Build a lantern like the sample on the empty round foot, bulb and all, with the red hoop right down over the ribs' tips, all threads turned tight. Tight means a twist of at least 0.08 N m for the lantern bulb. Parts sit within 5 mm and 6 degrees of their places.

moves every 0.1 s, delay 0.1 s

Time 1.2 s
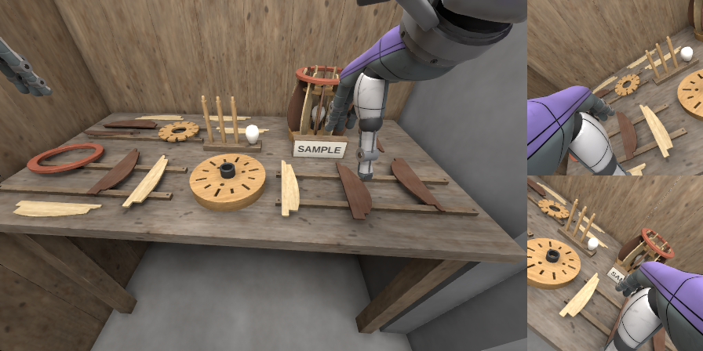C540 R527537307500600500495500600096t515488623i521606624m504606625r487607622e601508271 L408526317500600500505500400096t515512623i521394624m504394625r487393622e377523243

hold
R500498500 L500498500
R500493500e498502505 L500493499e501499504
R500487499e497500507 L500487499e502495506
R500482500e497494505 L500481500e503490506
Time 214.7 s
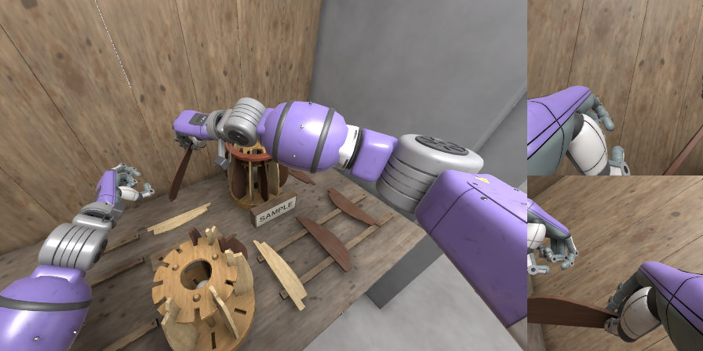C540 R452569361468580550412455516001t515538624i524554625m506554626r490543556e556543301 L420589347533551579567546442014t518474607i517432608m506456574r490460566e411601224

R537498483504482479500
R535502478503480480500
R532506473503479481500
R530509469502478482500e518494494
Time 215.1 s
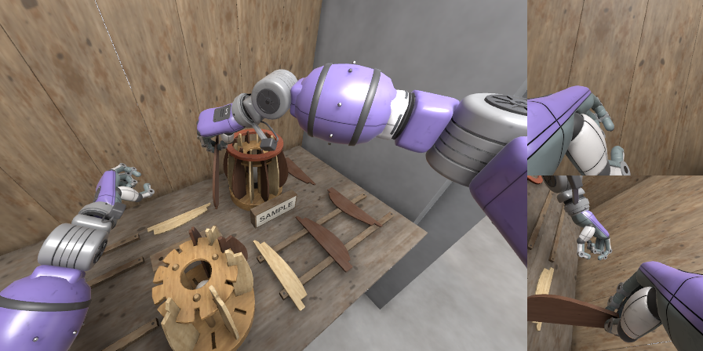C540 R470568354481585549402484489001t515538624i524554625m506554626r490543556e567532300 L419589347533551579567546442014t518474607i517432608m506456574r490460566e411601224

R528511465501476485500e518497494
R527511461501474488500e521502492
R527512456500473491500e522506491
R526511452500473494500e524509489
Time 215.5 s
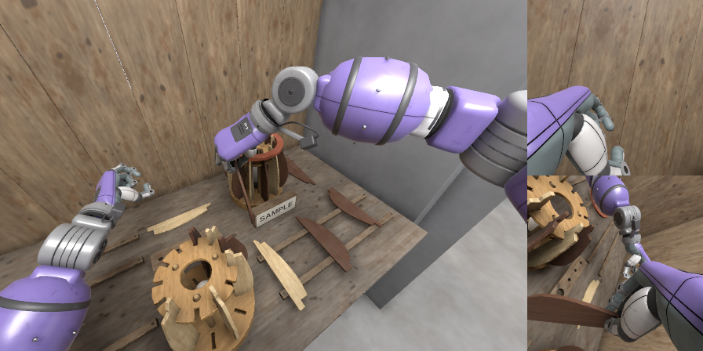C540 R483572339483587546411507455001t515538624i524554625m506554626r490543556e576531297 L419589347533551579567546442014t518474607i517432608m506456574r490460566e411601224

R524511449499473499500e527514486
R524509448499473504500e529516483
R524507448499474508500e531518479
R523505447499475512500e532521475
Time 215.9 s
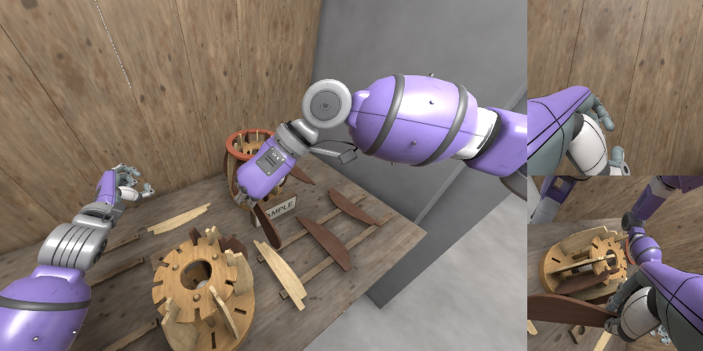C540 R493577317468587537436509424001t515538624i524554625m506554626r490543556e589536290 L419589347533551579567546442014t518474607i517432608m506456574r490460566e410601224

R522502447500477516500e532520470
R521500449500479518500
R519499451500481520500
R514500456500483519500
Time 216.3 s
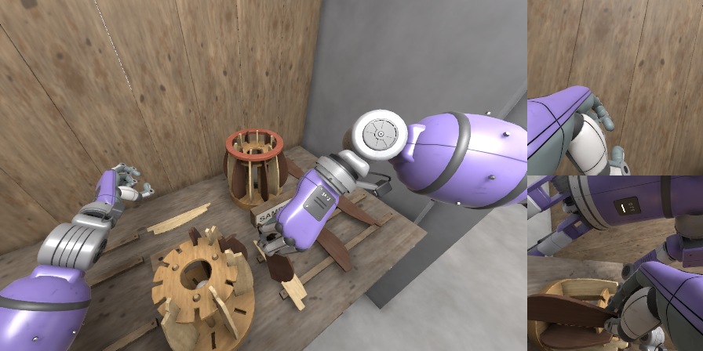C540 R501577296443578524461500408001t515538624i524554625m506554626r490543556e603544277 L419589347533551579567546442014t518474607i517432608m506456574r490460566e410601224

R499503472500488514500
R483507489500493508500e491511508
R477509499500496503500
R479507503
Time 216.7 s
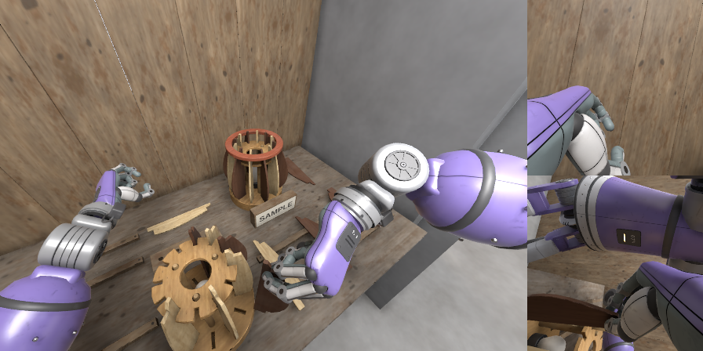C540 R501578280421561509483494402001t515538624i524554625m506554626r490543556e607550271 L419589347533551579567546442014t518474607i517432608m506456574r490460566e410601224

R488504503
hold
R500500500
hold
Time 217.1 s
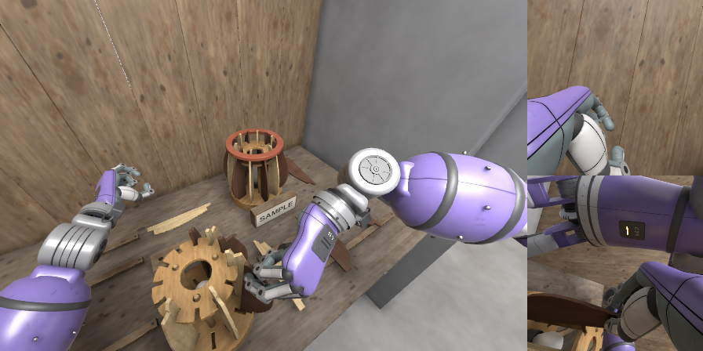C540 R496580281421561508485494401001t515538624i524554625m506554626r490543556e603553276 L419589347533551579567546442014t518474607i517432608m506456574r490460566e411601224

R499500500 L500501500
R495504500500501501500
R490508501501501502500
R493508501
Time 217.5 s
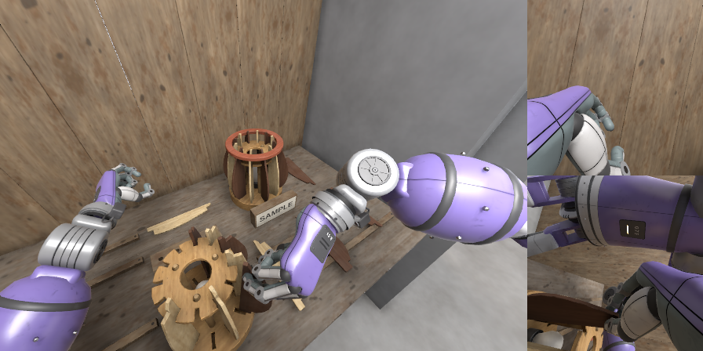C540 R495580281421560509484494402001t515538624i524554625m506554626r490543556e602553276 L420589347533551579567546442014t518474607i517432608m506456574r490460566e411601224

R498507500
R500504500
R500501500500501500500
hold
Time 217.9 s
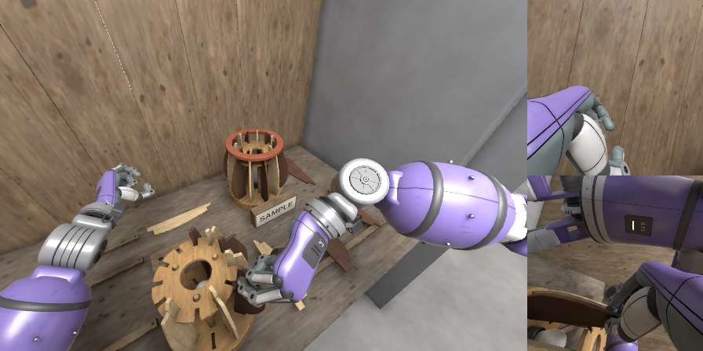C540 R493583281420559510484494401001t515538624i524554625m506554626r490543556e601555276 L420589347533551579567546442014t518474607i517432608m506456574r490460566e411601224

hold
hold
R501501501
R501503501
R500505501
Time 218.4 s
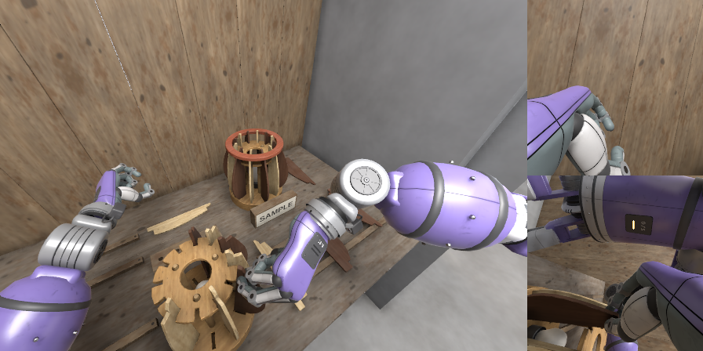C540 R493583281420559510483494402001t515538624i524554625m506554626r490543556e601555276 L420589347533551579567546442014t518474607i517432608m506456574r490460566e411601224

R500505500
R500505500
hold
hold
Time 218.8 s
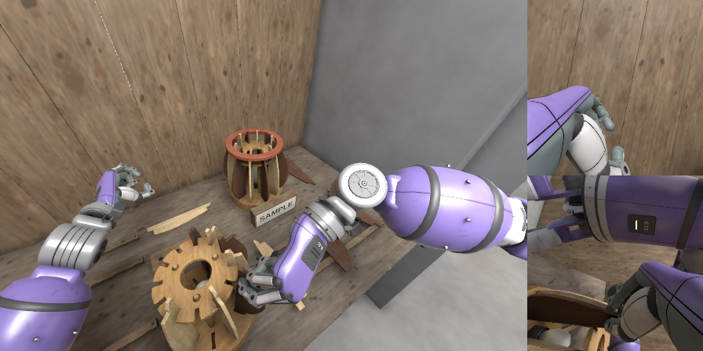C540 R493586282420559510483494402001t515538624i524554625m506554626r490543556e601556276 L420589347533551579567546442014t518474607i517432608m506456574r490460566e411601224

hold
R494500500500500496500
R487501501499500492500e485492517
R486501503499500492500e483491519
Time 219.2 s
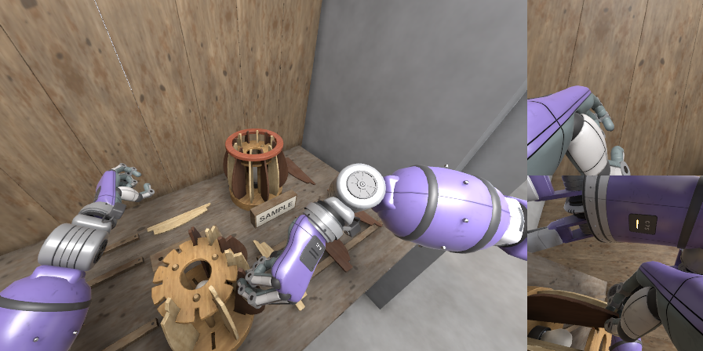C540 R492586282421561510483495402001t515538624i524554625m506554626r490543556e600556277 L419589347533551579567546442014t518474607i517432608m506456574r490460566e410601224

R487502503499500492500t502514495m500493496
R492505501499500495500
R497506500500500498500t502510496i498495498m500495497
R499504500t500503499i499498499m499498499
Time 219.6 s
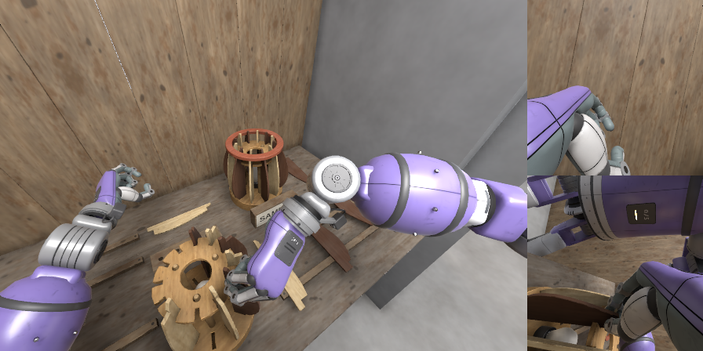C540 R487587283428569509483495402001t515538624i524554625m506554625r490543556e593554284 L420589347533551579567546442014t518474607i517432608m506456574r490460566e411601224

Rt500499500i500501500m499500500
Rt500499500m500501500
Rt500499500i501502500m500502500
Rt500498500i500503500m500503500
Rt500495500i500506500m500507500r500499502
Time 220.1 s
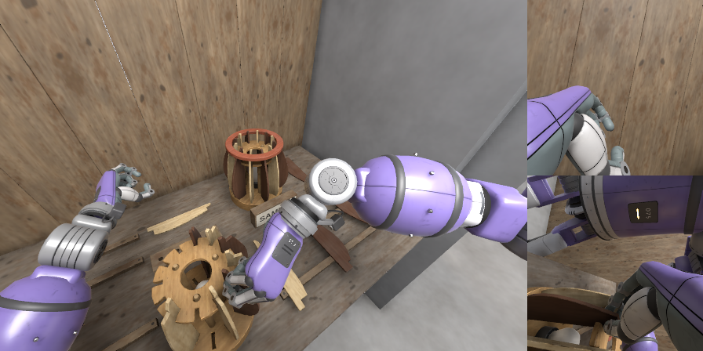C540 R487589283429570509483495402005t515535624i524556625m506555625r490543556e593554284 L420589347533551579567546442014t518474607i517432608m506456574r490460566e411601224

Rr500499505
Rt500498500i500504500r500499505
Rr500499506
Rr500499505
